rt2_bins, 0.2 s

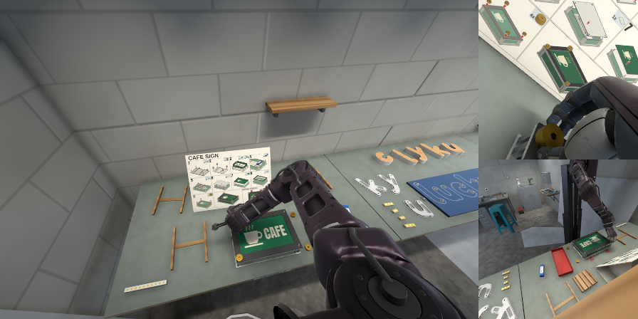R 473 -191 895, -1 0 -100, 92 -39 -1, 18, tips 13 24 104, 20 56 105, 4 54 105, -8 33 51, -17 33 46. Base. Head -28 42. Camera 125 -43 1607, 66 -34 -67, -47 -89 0

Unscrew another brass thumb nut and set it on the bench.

0 128 128 129 128 127 214 243 127 128 128 128 128 128 128 128 128 128 128 127 128 128 127 128 128 128 128 128
